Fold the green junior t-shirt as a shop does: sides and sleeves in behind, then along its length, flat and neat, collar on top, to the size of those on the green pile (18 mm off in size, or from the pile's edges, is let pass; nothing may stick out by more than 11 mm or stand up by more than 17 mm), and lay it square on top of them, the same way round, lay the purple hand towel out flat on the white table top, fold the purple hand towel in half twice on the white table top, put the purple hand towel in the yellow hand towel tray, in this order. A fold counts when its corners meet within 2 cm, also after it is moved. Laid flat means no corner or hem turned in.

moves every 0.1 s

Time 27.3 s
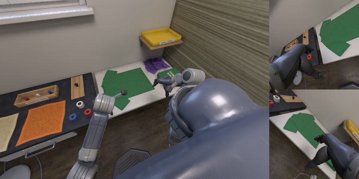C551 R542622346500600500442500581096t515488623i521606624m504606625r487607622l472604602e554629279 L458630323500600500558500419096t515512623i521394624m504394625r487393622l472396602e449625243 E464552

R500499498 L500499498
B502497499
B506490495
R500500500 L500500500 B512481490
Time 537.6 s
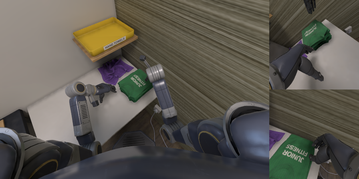C559 R525631351467592519574514565031t515524624i521570626m504570625r488571621l472573609e549628268 L455649326500600500427500432096t515512623i521394624m504394625r488393621l472396602e450630243 E494560

R506496491501501501500
R505498493501500501500
hold
hold
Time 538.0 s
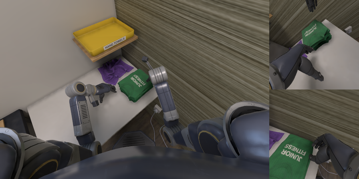C559 R526631349466592520575514565031t515524624i521570626m504570625r488571621l472573609e550629265 L455649326500600500427500432096t515512623i521394624m504394625r488393621l472396602e450630243 E494560

hold
L498500503500498500500t500492501i500508501m500509500r500509500l500506503
L496500506500496500500t500488501i500512501m500513500r500512500l501509505
L494500508500494500500t499487501i500513501m500513501r500512500
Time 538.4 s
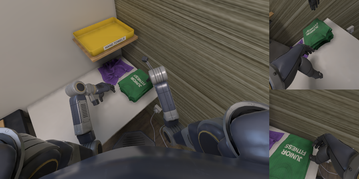C559 R526631349466592520575514565031t515524624i521570626m504570625r488571621l472573609e550629265 L453649328500600500430500429084t516503624i521404625m504404625r488403621l472402606e450630244 E494560

L494499509501493500500t499487500i500512500m500513500r500512500l500506503
L494500511501492500500t500487500i500512500m500512500r500512500l500508503
L494500512501491500500t500487500i500511500m500512500r500512500l500509502
L494500514501491499500t500488500i500512500m500512500r500512500l500510501
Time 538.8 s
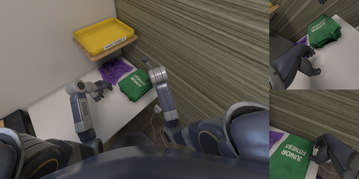C559 R526631349466592520575514565031t515524624i521570626m504570625r488571621l472573609e550629265 L451649333501600501439501420054t515488624i521418625m504419625r488418621l472413609e451629246 E494560

L494501515501490499500t500489500i500512500m500512500r500512500l500513500
L494501515501489500500t500491500i500512500m500511500r500512500l500512500
L496501515501488500500t500492500i500505500m500505500r500505500l500511500
L497501516501488500500t500498500i500504500m500504500r500504500l500505500
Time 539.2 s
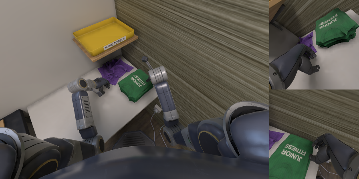C559 R526631349466592520575514565031t515524624i521570626m504570625r488571621l472573609e550629265 L448650340501600502454503411031t515477624i521430626m504431625r488430622l472427609e451629249 E494560

L498502516501488500500t500497500l500504500
L500502516502487499500t500498499i500503499
L501503516502487499500t501489497i500507498m500503499e506499504
L502504516502487500500t500498500i500502500m500501500
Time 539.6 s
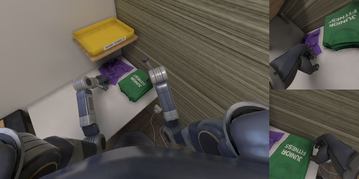C559 R526631349466592520575514565031t515524624i521570626m504570625r488571621l472573609e550629265 L448651348502600504472505404021t515471623i521436624m504434625r488431622l472430609e453629251 E494560

L504504516501487500500t501493499i500503500m500502499
L505505516501487500500t499504501i500496501m500498500
L506506516502487500500
L507507516502488500500t499505501
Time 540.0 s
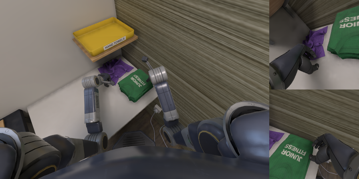C560 R526631349466592520575514565031t515524624i521570626m504570625r488571621l472573609e550629264 L450654356501600506492506401025t515473624i521433625m504432625r488431622l472430609e455628253 E494560

L506507515501488500500
L506508513500489501500
L506508512501491501500
L507509511501492500500
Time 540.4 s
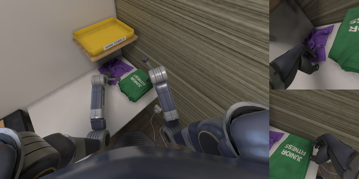C560 R526631349466592520575514565031t515524624i521570626m504570625r488571621l472573609e550629264 L453658362499600507508507401027t515474624i521432625m504432625r488431622l472430609e457627257 E494560

L506510509500493500500
L506511508500494500500
L506511507500495500500
L505509506500496500500
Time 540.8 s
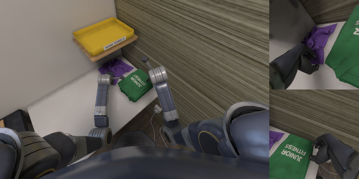C560 R526631349466592520575514565031t515524624i521570626m504570625r488571621l472573609e550629264 L456663366499600506517506402027t515474624i521432625m504432625r488431622l472430609e460626259 E494560

L504507504500496500500
L502504502
hold
hold
L500499499
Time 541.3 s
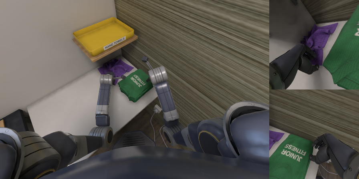C560 R526631349466592520575514565031t515524624i521570626m504570625r488571621l472573609e550629264 L456665367499600506519507402027t515474624i521432625m504432625r488431622l472430609e461626260 E494560

hold
L500502499
L500506499
L500509499
L500510499
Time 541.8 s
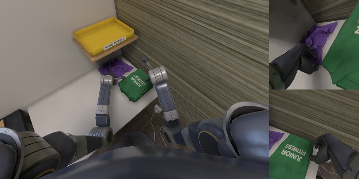C560 R526631349466592520575514565031t515524624i521570626m504570625r488571621l472573609e550629264 L456667367499600506519507402027t515474624i521432625m504432625r488431622l472430609e460626260 E494560

L500510499
L499510500
L499509499
L500507499
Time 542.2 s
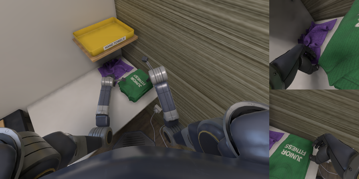C560 R526631349466592520575514565031t515524624i521570626m504570625r488571621l472573609e550629264 L456672367499600506519507402027t515474624i521432625m504432625r488431622l472430609e460626260 E494560

hold
hold
Lt501500500
Li501500500m500500501
Lt501496500i501504500m500503500r500504500l500504500
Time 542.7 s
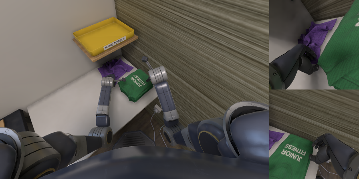C559 R526631349466592520575514565031t515524624i521570626m504570625r488571621l472573609e550629265 L456672368499600507519507402027t514475624i521432625m504432625r488431622l472430609e460626260 E494560

L499503500m500504500r500505500l500505500
L499503501i500505500m500505500r500505500l500505500
L499503501t500496500i499505500m500504500r500505500l500505500
L499503501i499505500m500504500r500505500l500505500
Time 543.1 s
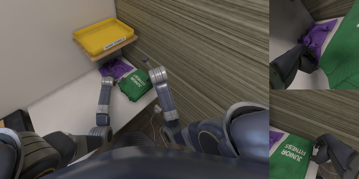C559 R526631349466592520575514565031t515524624i521570626m504570625r488571621l472573609e550629265 L456672369499600507519507402018t515471624i521438625m504437625r488438622l472437609e460626261 E494560

L499503501t500496500i500505500m500504500r500505500l501505500
L499503501t500496500i500505500m500504500r500505500l501505500
Lt500496500i500505500m500504500r500505500l500505500
L499503500t500495500i500505500m500504500r500505500l500505500
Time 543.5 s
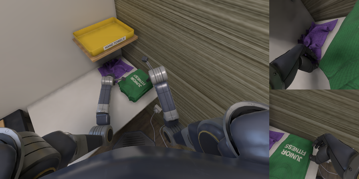C559 R526631349466592520575514565031t515524624i521570626m504570625r488571621l472573609e550629265 L456672370499600507519507402009t515468624i521444626m504442625r488444622l472443609e461626262 E494560

L499503501t500495500i500506500m500504501r500505500l500505500
Lt500495500i500506500m500504501r500505500l500505500
L500503499t501494500i500506499m500504501r500505500l500505500
Lt501492499i500506498m500505500r500505500l500504500
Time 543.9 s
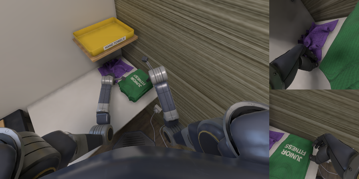C559 R526631349466592520575514565031t515524624i521570626m504570625r488571621l472573609e550629265 L456672371499600507519507402003t514466626i521448626m504447626r488450622l472449609e461625263 E494560

Lt501491499m500506499
Lt501494498i500503499m500503499
Lt503478492i498512495m500504497
Lt505462482i497521491m501509495
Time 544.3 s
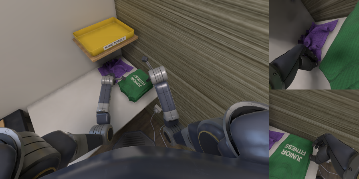C559 R526631349466592520575514565031t515524624i521570626m504570625r488571621l472573609e550629265 L456672371499600507519507402000t513465625i521449626m504449625r488453622l472451609e461625263 E494560

Lt508451471i497527486m501512493
L499503498
hold
Li497527485m502513493
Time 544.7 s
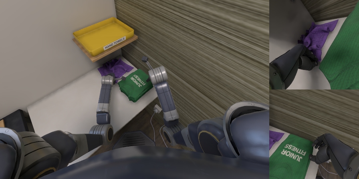C559 R526631349466592520575514565031t515524624i521570626m504570625r488571621l472573609e550629265 L456672371499600507519507402000t513464625i521450626m503449625r488453622l472451609e461625263 E494560

L499502497t509452471
L498498497
L498494496t509451471
L497489496
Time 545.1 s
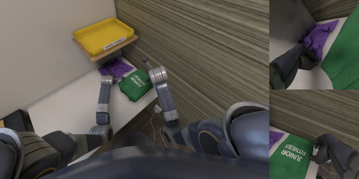C560 R526631349466592520575514565031t515524624i521570626m504570625r488571621l472573609e550629264 L455670369499600506519507402000t513463625i521449626m502451625r488453622l472451609e461625262 E494560

L498486496
L498486497m503513494
L498488497
L497489497m503513493
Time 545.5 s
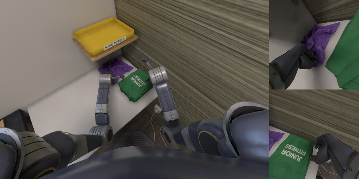C560 R526631349466592520575514565031t515524624i521570626m504570625r488571621l472573609e550629264 L454664368499600507519507402000t513453622i521452625m506449627r488453622l472451609e460626262 E494560

L498492498t508461475m500513492
Lm500515491
L500499499
Lt503504502i500497501m501501499r500496500l500498500
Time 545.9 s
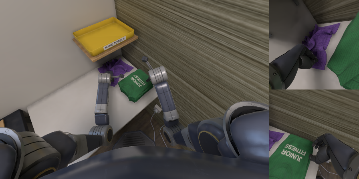C560 R526631349466592520575514565031t515524624i521570626m504570625r488571621l472573609e550629264 L454663368499600506519507402000t512451622i521454624m504449626r488453622l472451609e460626262 E494560

Lt503500501i500499500m501502498l500496500
Lt504496499i499502499m501503498
Lt505482492i498511495m501507496
Lt505479489i499513494m500508495
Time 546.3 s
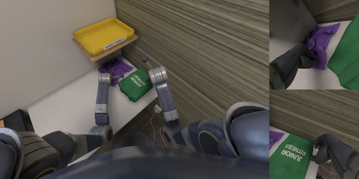C560 R526631349466592520575514565031t515524624i521570626m504570625r488571621l472573609e550629264 L454663368499600506519507402000t512452622i521450625m504448626r488449622l472447609e460626262 E494560

Lt504484491i500511495m500507496
Lt503491495i499506497m500506497
Lt501497498i497501500m501504498
Lt501501500i499499501m501502499r500498500l500499500
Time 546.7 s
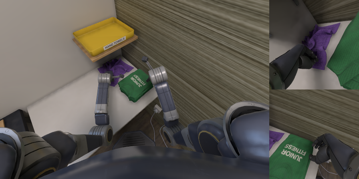C560 R526631349466592520575514565031t515524624i521570626m504570625r488571621l472573609e550629264 L454663368499600506519507402000t513449620i523453624m503448626r488449622l472447609e460626262 E494560

L500500500500499500500t500512502i500490502m500494500r499491501l499492501
L500501501t500526503i502480503m499483501r500486500l499484501
L500501501499498500500t499532503i502477502m500483501r500483500l500482500
L500501501498498499500t500525502i500480501m501484500r501489499
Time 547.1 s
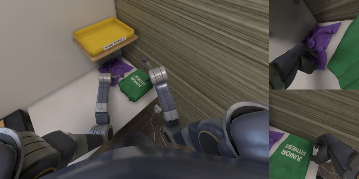C560 R526631349466592520575514565031t515524624i521570626m504570625r488571621l472573609e550629264 L454664369499600505522505402027t513474623i524433627m502433626r487433622l471430610e461625263 E494560

L501501502498498499500t500511500r500491500l501492499
L500501502499498500500t501503500i498495499r500495500
L500501501499498500500i499499499
L500501501499498500500t501500501i499500499
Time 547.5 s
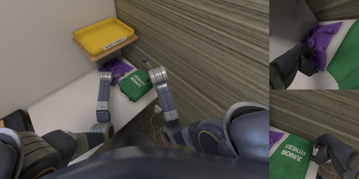C560 R526631349466592520575514565031t515524624i521570626m504570625r488571621l472573609e550629264 L454665370499600503524503403039t513481623i522426626m503427626r488427622l472425609e462624265 E494560

L500501501499498500500t501499501
L500502500i499500500
L500503499t501499501i499501500
L500504499
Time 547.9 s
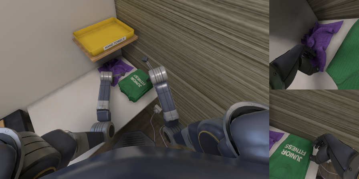C560 R526631349466592520575514565031t515524624i521570626m504570625r488571621l472573609e550629264 L454666370499600502526502403038t514480624i521427626m503427626r488427622l472425609e462624266 E494560

L500506499
L500507499
L500507499
L500507499
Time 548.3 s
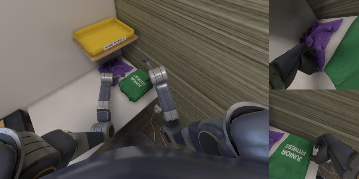C560 R526631349466592520575514565031t515524624i521570626m504570625r488571621l472573609e550629264 L454669370499600502526502403038t514480625i521427626m503427626r488427622l472425609e462624265 E494560

L500507499
L500507499
L500505499
L500504499m501500500
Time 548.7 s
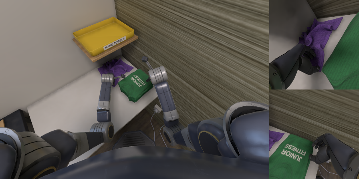C559 R526631349466592520575514565031t515524624i521570626m504570625r488571621l472573609e550629265 L454672370499600502526503403037t514480625i521427626m503427625r488427622l472425609e462624265 E494560

hold
Li500499500
Lt501500500
Lt501499499
Lt501494500i500505500m500505500r500506500l501505500
hold
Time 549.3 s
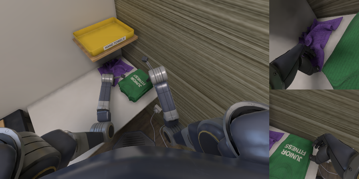C559 R526631349466592520575514565031t515524624i521570626m504570625r488571621l472573609e550629265 L454672371499600502526503403036t514479624i521428626m504428625r488428622l472426609e462624266 E494560

Li500506500m500505500r500506500l500505500
Lt500495500i500506500m500505500r500506500l500505500
Lt500495500i500506500m500505500r500506500l500505500
Lt500494500i500506500m500505500r500506500l500505500
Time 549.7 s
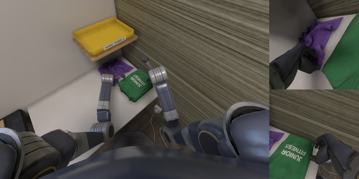C559 R526631349466592520575514565031t515524624i521570626m504570625r488571621l472573609e550629265 L454672371499600503526503403023t515473625i521436626m504434625r488436622l472433609e462624266 E494560

Lt500494500i500506500m500505500r500506500l500505500
Lt500495500i500506500m500505500r500506500l500506500
Lt500494500i500507500m500505500r500506500l500506500
Lt501494500i500507500m500505500r500506500l500506500
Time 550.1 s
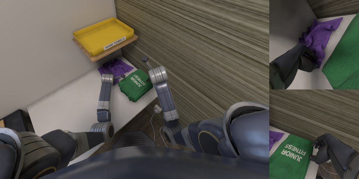C559 R526631349466592520575514565031t515524624i521570626m504570625r488571621l472573609e550629265 L454672371499600503526503403011t514467625i521442626m504440625r487443622l472440609e462624266 E494560

Lt501494499i500507499m500505500r500506500l500506500
Lt501493500i500508499m500505500r500506499l500506500
Lt500493499i500508498m500505500r500506499l500506500
Lt500498499i499503499m500506500l501506500
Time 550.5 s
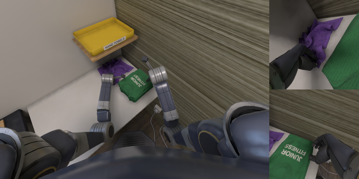C559 R526631349466592520575514565031t515524624i521570626m504570625r488571621l472573609e550629265 L454671371499600503526503403004t515465626i522447627m504444626r487450622l472447610e462624266 E494560

Lm500507499
Lm500507499
Lt501487497i499507498m500503498
Lt503470489i499515494m501507496
